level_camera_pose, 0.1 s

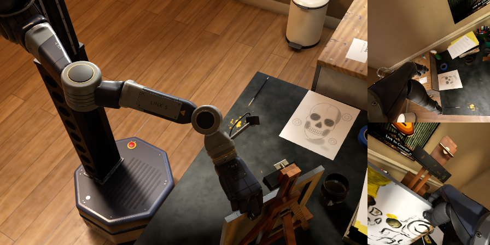R 91 903 461, 13 95 -28, 46 -31 -83, 10, tips 14 31 124, 21 55 125, 6 56 125, -10 41 57, -22 42 51. L 196 684 1047, 0 100 0, -97 0 24, 96, tips 15 12 123, 21 -106 124, 4 -106 125, -13 -107 122, -28 -104 102. Camera 2067, -6 78 63, 100 7 0
R523726365513595472546469417010t500500500i500500500m500500500r500500500l500500500 L549671512500600500403500524096t500500500i500500500m500500500r500500500l500500500

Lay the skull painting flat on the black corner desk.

R523726365513595472546469417000t503529488i499484494m499488493r500501499l500500501
